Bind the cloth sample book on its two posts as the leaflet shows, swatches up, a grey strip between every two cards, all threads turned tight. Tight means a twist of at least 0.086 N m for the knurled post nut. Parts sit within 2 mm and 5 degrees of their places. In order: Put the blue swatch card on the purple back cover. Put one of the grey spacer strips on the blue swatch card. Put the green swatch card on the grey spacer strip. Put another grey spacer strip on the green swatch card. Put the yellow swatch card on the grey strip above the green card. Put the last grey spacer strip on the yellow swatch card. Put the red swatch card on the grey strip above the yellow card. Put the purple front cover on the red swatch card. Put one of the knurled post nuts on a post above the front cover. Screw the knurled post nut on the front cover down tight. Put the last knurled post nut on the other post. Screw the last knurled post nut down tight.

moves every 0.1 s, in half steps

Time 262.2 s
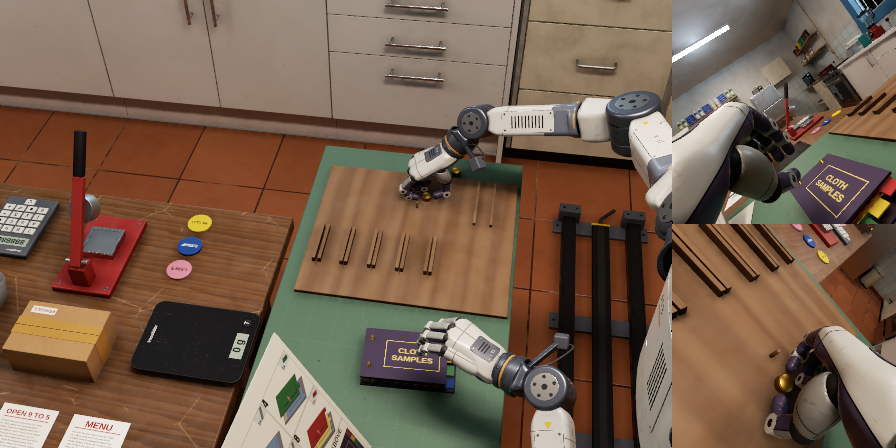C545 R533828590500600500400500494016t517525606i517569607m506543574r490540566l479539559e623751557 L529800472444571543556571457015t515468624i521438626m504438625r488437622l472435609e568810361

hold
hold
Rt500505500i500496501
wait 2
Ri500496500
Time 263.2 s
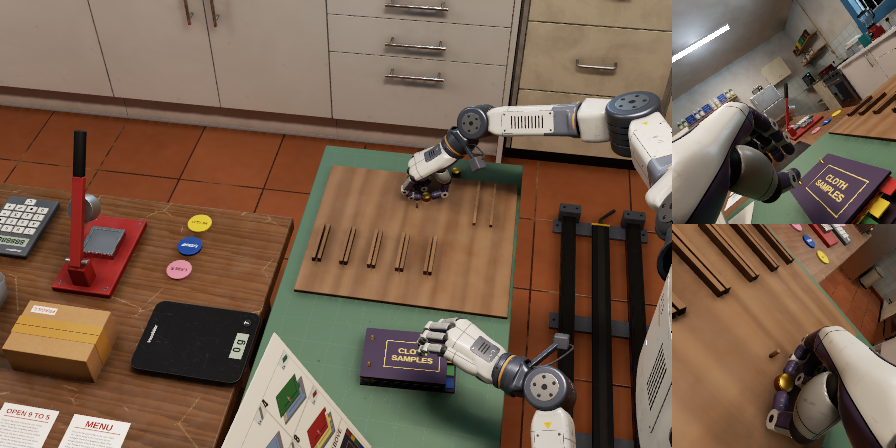C545 R533828590499600500400499494009t517528606i518562607m506543574r490540566l479539559e623751557 L529800472444571543556571457015t515468624i521438626m504438625r488437622l472435609e568810361

Rt501506499i501497499m500500498r500500498l500500498
Rt501509497i501494497m500500497r500500497
R502502499m500500497l501500497
R502498499t501507498i501493498m500500497r500500497l501501497
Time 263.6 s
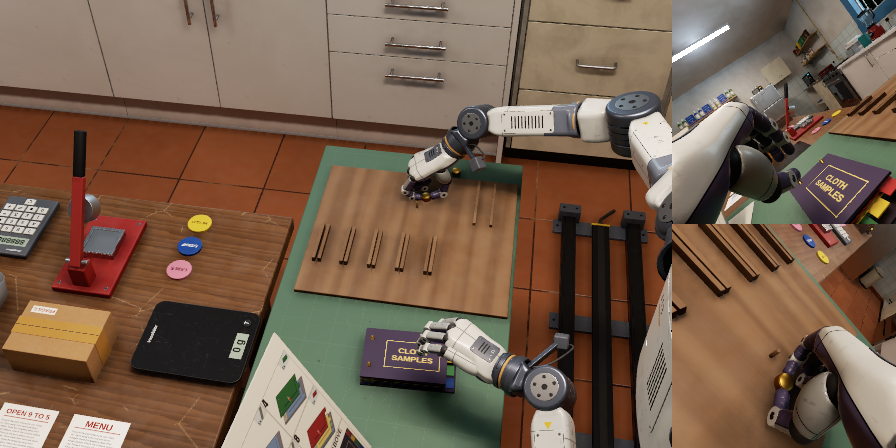C545 R533828590500600500400500494006t518531606i518561607m506543571r490540563l479539557e623751557 L529800472444571543556571457015t515468624i521438626m504438625r488437622l472435609e568810361

R501486497m500500497r500500497
R498470497500498500500i501492497m500500497l500500498
R493454485499488498500t500507497m500500497r500500497l500500498
R488446465499474494500
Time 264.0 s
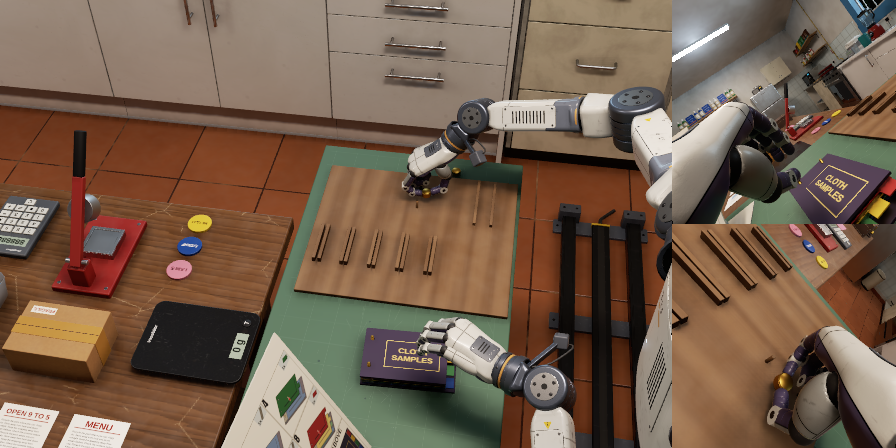C545 R533822589500600500400500490006t518531606i518561608m506543568r490540560l479540554e624749557 L529800472444571543556571457015t515468624i521438626m504438625r488437622l472435609e568810361

R479448438497456490500m500500497r500501497l500501498
R471458417498438489500
R467470406497428490500
R465478400497422490500m500501498r499501498l500501498e434520488
